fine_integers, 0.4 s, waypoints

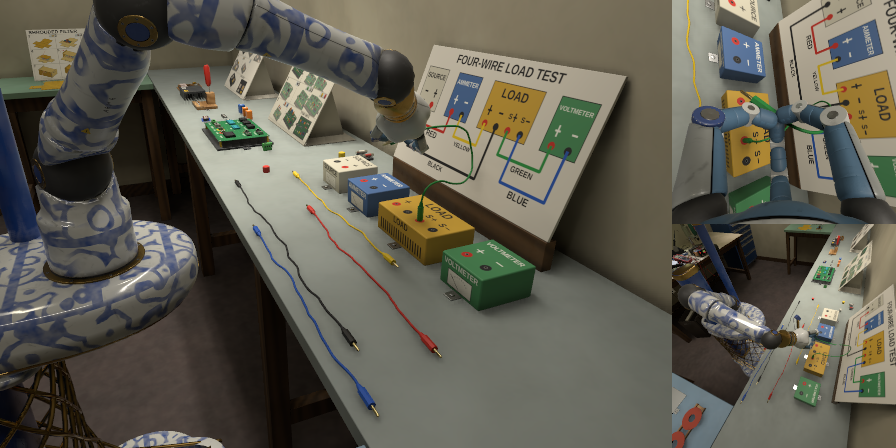R 634 -68 225, 56 62 -54, 82 -50 28, 8, tips 0 -17 128, 8 -6 134, -7 -6 134. Base. Camera 137 -855 474, 36 83 -43, 92 -40 0
63385,-6816,22467,-21412,-14217,-13574,767,0,-1678,12809,790,-564,13424,-705,-563,13424,0,0,0

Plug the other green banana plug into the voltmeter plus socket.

64765,-15906,21703,-21587,-19932,-15951,2009,0,-1129,12500,-1787,-1000,11185,1869,-1018,11132,-22,-3,1
